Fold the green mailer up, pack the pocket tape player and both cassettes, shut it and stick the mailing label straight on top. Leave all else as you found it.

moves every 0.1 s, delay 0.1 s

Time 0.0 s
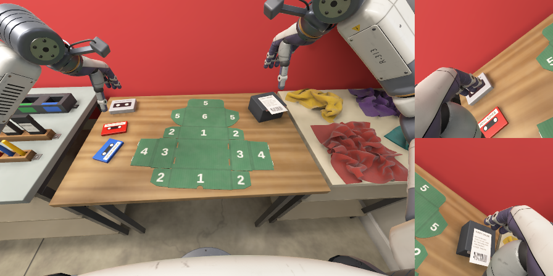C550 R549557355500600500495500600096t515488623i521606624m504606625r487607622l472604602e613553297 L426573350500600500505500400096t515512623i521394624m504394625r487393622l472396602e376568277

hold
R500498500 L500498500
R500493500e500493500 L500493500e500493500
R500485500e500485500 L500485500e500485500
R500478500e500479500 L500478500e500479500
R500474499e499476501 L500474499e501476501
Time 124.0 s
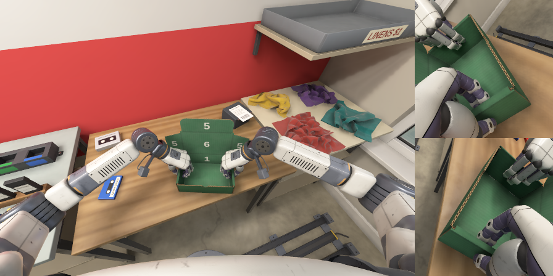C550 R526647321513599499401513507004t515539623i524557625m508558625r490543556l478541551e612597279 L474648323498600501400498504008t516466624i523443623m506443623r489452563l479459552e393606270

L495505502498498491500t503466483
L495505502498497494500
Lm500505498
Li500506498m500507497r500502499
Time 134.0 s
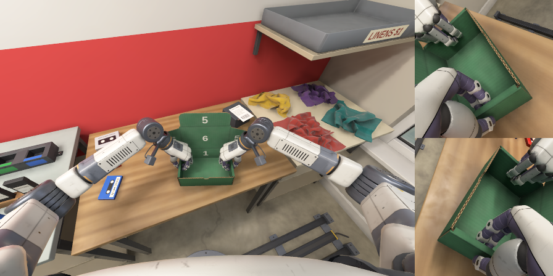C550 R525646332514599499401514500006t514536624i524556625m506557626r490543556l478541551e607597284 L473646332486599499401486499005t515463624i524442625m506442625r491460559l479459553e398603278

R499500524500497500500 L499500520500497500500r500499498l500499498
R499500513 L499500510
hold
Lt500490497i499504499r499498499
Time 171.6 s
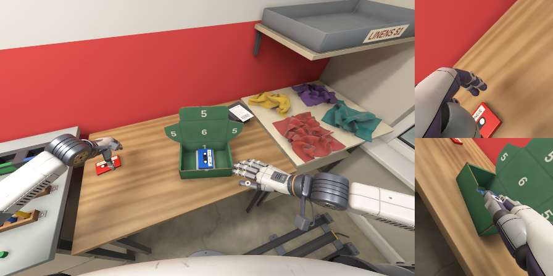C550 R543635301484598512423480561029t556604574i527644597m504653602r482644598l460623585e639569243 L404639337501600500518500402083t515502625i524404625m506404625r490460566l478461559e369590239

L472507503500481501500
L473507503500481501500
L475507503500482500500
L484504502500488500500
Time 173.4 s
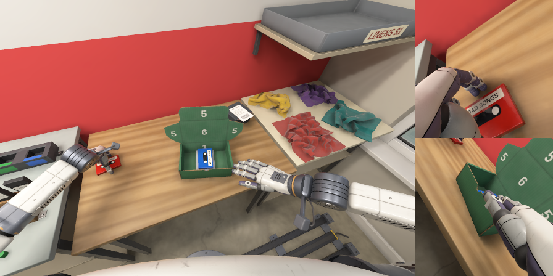C550 R543635301484598512423480561029t556604574i527644597m504653602r482644598l460623585e639569243 L389655340500600501551501414081t515501625i524405626m506405625r490460566l478461559e375600239

Lt500496500i500505500
Lt500496500m500506501
Lt500496500i500505500m500505500
Lt500496500i500505500m500505500
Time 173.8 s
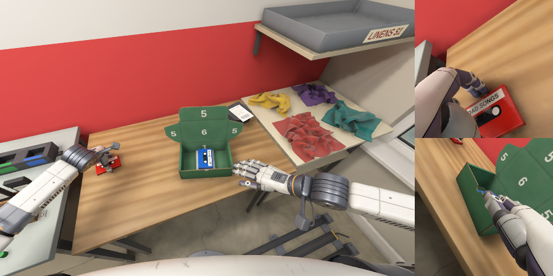C550 R543635301484598512423480561029t556604574i527644597m504653602r482644598l460623585e639569243 L389655340500600501551501414071t515496625i524412625m506407625r490460566l478461559e375600239

Lt500496500i500505500m500505500
Li500505500m500505500
Lt500496500i500505500m500505500
Lt500501500i499500500m500505500
Li500499500m500505500
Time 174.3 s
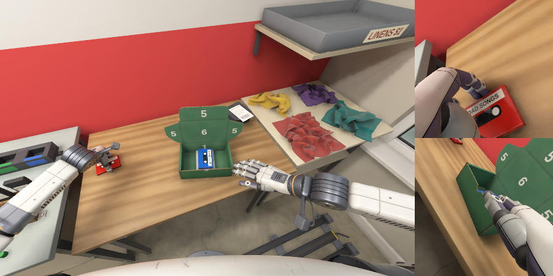C550 R543635301484598512423480561029t556604574i527644597m504653602r482644598l460623585e639569243 L389655340500600501551500414064t515494624i524417626m506412625r490460566l478461559e375600239

Lm500505500
Lm500505500
Lm500505501
Lm500505501
hold
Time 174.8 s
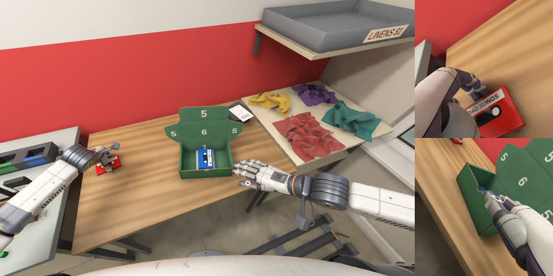C550 R543635301484598512423480561029t556604574i527644597m504653602r482644598l460623585e639569243 L389655340500600501551501414063t515495624i524416626m506416625r490460566l478461559e375600239

Lm500505500
Lm500505500
Lt500497500i500501500m500502500
Lt500491500i499504500m500504499r500500499l501500499
Lt500485500i499507500m500506499r500500497l501500497
Lt500485500m500508499
Lt500485499i500507499m500509499r500500497
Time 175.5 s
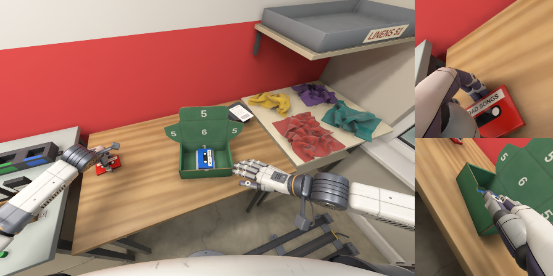C550 R543635301484598512423480561029t556604574i527644597m504653602r482644598l460623585e639569243 L389655340500600501551501414060t515493625i524418626m506417625r490460564l479461557e375600239

Li500508499r500500497l500500498
Ll500500498
Lr500500497l500499498
hold
L501500499i499507500r500499497l500499498
L500487499
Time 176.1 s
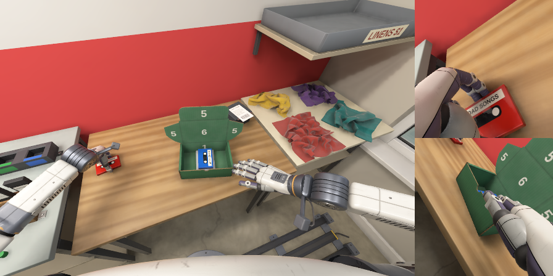C550 R543635301484598512423480561029t556604574i527644597m504653602r482644598l460623585e639569243 L389655340500600501551500414059t515492624i524418625m507418625r490460559l479460554e375600239

L501473500
L504463500500504500500t501485499r499499498l500499498
L511465498500509500500
L517474497500514500500
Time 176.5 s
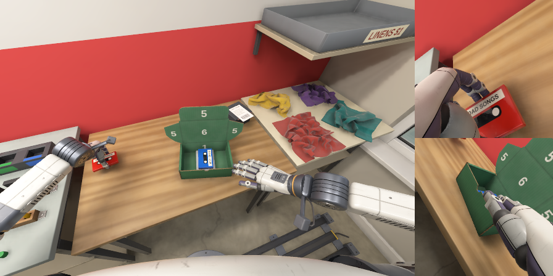C550 R543635301484598512423480561029t556604574i527644597m504653602r482644598l460623585e639569243 L390645340501600500548500412059t515493624i524419626m507418625r490459557l478459552e373597239

L522486496499517500500r500498499e492486499
L524493496499519500500
L524495496500520500500
L525496496500520499500
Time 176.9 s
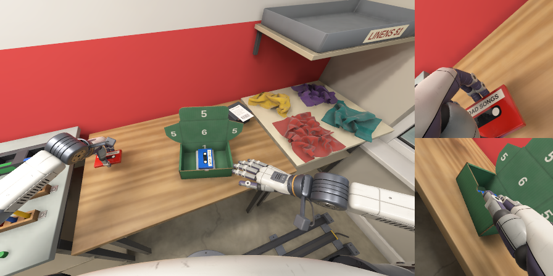C550 R543635301484598512423480561029t556604574i527644597m504653602r482644598l460623585e639569243 L399639338500600500525500403059t515493624i524419626m507418625r490457556l478458551e369591239

L524497496500520499500
L524497496500520499500
L525497496500520500500
L525496496500519500500
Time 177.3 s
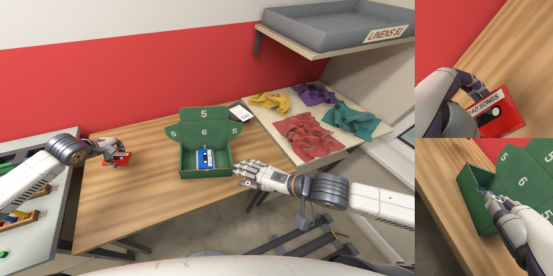C550 R543635301484598512423480561029t556604574i527644597m504653602r482644598l460623585e639569243 L409638336500600499496500400059t515493624i524419626m507418625r490457556l478458551e368589239

L525496496500519500500
L524496496500520499500
L524497496500520499500
L524496497500520500500
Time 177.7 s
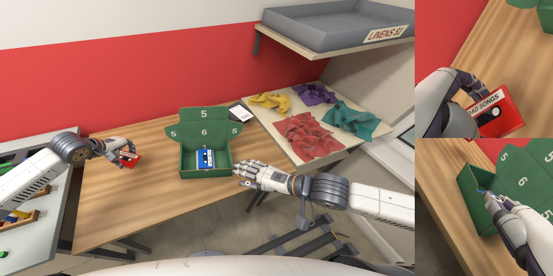C550 R543635301484598512423480561029t556604574i527644597m504653602r482644598l460623585e639569243 L420636335500600500468500405059t515493624i524419626m507418625r490457556l478458551e368588241

L526496496500519500500
L526496497500519499500
L527497497500520499500
L529497498500520500500
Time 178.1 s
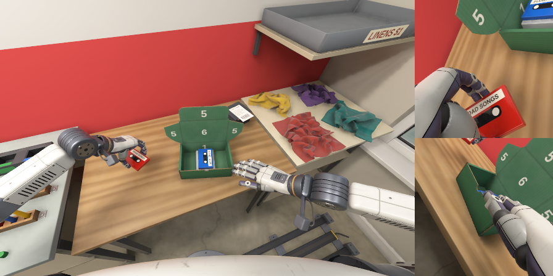C550 R543635301484598512423480561029t556604574i527644597m504653602r482644598l460623585e639569243 L430635333500600500443500418059t515493624i524419626m507418625r490457556l478458551e370589245

L531498499500519500500
L534497500500519500500
L537498501500519500500
L542498504500520500500
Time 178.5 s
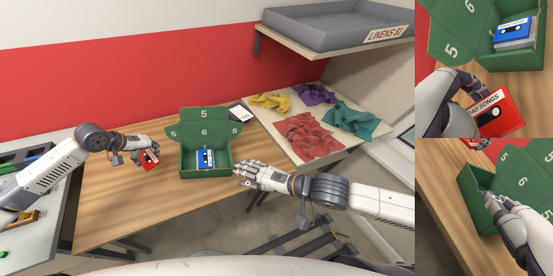C550 R543635301484598512423480561029t556604574i527644597m504653602r482644598l460623585e639569243 L444633333500600500423500437059t515493624i524419626m507418625r490457556l478458551e374594253

L546499506500520500500
L552499508500519499500
L554500509500519499500
L556500510500519500500
